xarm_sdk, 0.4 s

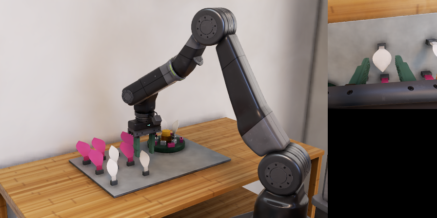R 534 200 899, 1 0 -100, -15 99 0, 50. Base. Camera -652 755 1430, 85 -45 -27, -47 -88 1
arm.set_servo_cartesian([533.7, 200.2, 899.5, -180.0, 0.3, -171.4])
arm.set_gripper_position(385)
base.move(0.0, 0.0, 0.0)

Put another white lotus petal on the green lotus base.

arm.set_servo_cartesian([533.7, 199.2, 894.1, -180.0, 0.3, -171.4])
base.move(-0.1, 0.1, 0.0)
